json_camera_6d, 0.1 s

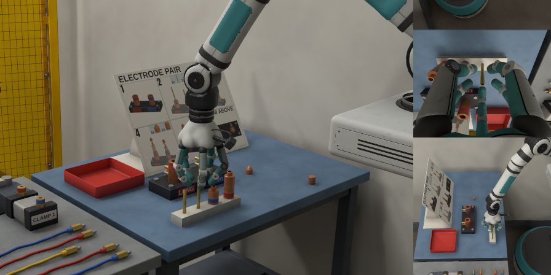R -17 100 1651, -3 95 32, -98 -9 16, 41, tips 0 -29 146, 27 -9 147, 17 23 147, -17 23 147, -27 -9 147. Camera 714, 3 -95 -31
{"arm": {"position": [-0.017, 0.100, 1.651], "rotation": [-0.181, 0.306, -0.935, -0.983, -0.087, 0.162], "gripper": 0.041, "thumb": [0.000, -0.029, 0.146], "index": [0.027, -0.009, 0.147], "middle": [0.017, 0.023, 0.147], "ring": [-0.017, 0.023, 0.147], "little": [-0.027, -0.009, 0.147]}}

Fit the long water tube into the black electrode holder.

{"arm": {"position": [-0.017, 0.100, 1.651], "rotation": [-0.181, 0.306, -0.935, -0.983, -0.087, 0.162], "gripper": 0.040, "thumb": [0.000, -0.028, 0.146], "index": [0.026, -0.009, 0.147], "middle": [0.016, 0.021, 0.147], "ring": [-0.016, 0.022, 0.147], "little": [-0.026, -0.009, 0.147]}}
